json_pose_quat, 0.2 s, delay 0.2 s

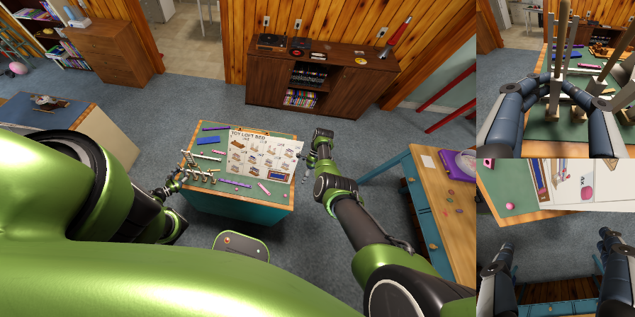R 600 -220 165, 0 0 -100, 100 0 0, 126, tips 0 -75 146, 12 74 147, -12 74 147. L 407 466 116, 95 9 -29, 9 -100 0, 12, tips 0 15 145, 12 -14 146, -12 -14 147. Base. Camera 97 21 1024, 47 15 -87, 30 -96 0
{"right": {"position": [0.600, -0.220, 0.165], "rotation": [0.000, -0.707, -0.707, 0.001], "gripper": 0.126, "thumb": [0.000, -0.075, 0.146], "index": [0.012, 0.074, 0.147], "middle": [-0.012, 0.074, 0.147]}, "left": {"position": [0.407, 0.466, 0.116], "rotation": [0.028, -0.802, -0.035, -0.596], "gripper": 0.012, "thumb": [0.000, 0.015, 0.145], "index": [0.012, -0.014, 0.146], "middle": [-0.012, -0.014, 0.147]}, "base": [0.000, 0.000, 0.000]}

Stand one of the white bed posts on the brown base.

{"left": {"position": [0.407, 0.466, 0.155], "gripper": 0.000, "thumb": [0.000, 0.006, 0.142], "index": [0.012, -0.007, 0.144], "middle": [-0.012, -0.006, 0.144]}}
